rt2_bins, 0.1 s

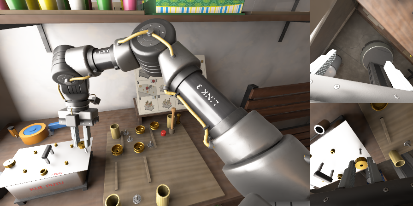R 554 -41 164, -25 19 -95, -63 -78 1, 26. L 361 396 281, 0 0 -100, 10 -99 0, 110. Base. Head -34 32. Camera 124 -50 540, 70 -48 -53, -56 -83 0

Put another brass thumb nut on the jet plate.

0 129 126 126 129 128 128 254 128 128 128 128 128 128 0 128 128 128 128 128
